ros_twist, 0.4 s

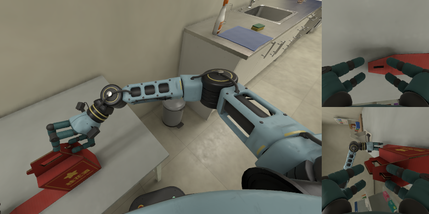R 331 237 1016, -39 84 -38, 16 -34 -93, 40, tips 18 -28 112, 19 28 112, -19 28 112, -19 -28 112. L 213 532 826, 3 -10 -99, 43 -90 11, 40, tips 19 28 112, 19 -28 113, -19 -28 113, -19 28 113. Base. Camera 125 -16 1394, 59 -16 -79, -25 -97 0

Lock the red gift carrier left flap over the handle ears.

right_twist: {linear: {x: 0.000, y: 0.000, z: 0.000}, angular: {x: 0.00, y: 0.00, z: 0.00}}
right_gripper: {position: 0.040}
right_thumb: {thumb_x: 0.000, thumb_y: 0.000, thumb_z: 0.000}
right_index: {index_x: 0.000, index_y: 0.000, index_z: 0.000}
right_middle: {middle_x: 0.000, middle_y: 0.000, middle_z: 0.000}
right_ring: {ring_x: 0.000, ring_y: 0.000, ring_z: 0.000}
left_twist: {linear: {x: 0.003, y: -0.004, z: -0.022}, angular: {x: -0.01, y: -0.02, z: 0.00}}
left_gripper: {position: 0.040}
left_thumb: {thumb_x: 0.000, thumb_y: 0.000, thumb_z: 0.000}
left_index: {index_x: 0.000, index_y: 0.000, index_z: 0.000}
left_middle: {middle_x: 0.000, middle_y: 0.000, middle_z: 0.000}
left_ring: {ring_x: 0.000, ring_y: 0.000, ring_z: 0.000}
cmd_vel: {linear: {x: 0.000, y: 0.000}, angular: {z: 0.000}}
